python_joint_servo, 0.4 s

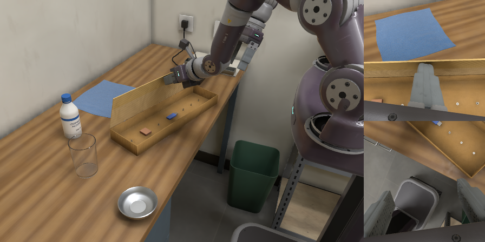R joints 17 1 32 122 55 31 80, 365 -182 219, 22 38 -90, 59 -79 -19, 94. L joints -30 39 28 95 18 -38 161, 563 -57 158, 79 -24 -57, -40 -90 -17, 0. Torso joints 753. Camera 188 767 615, 29 -77 -57, -92 -39 6
right.servo_j([0.291, 0.019, 0.551, 2.124, 0.956, 0.544, 1.389])
right.gripper.move(0.094)
left.servo_j([-0.529, 0.675, 0.491, 1.649, 0.317, -0.655, 2.811])
left.gripper.move(0.000)
torso.move(0.753)

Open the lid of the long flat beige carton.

left.servo_j([-0.499, 0.825, 0.389, 1.436, 0.354, -0.496, 2.734])
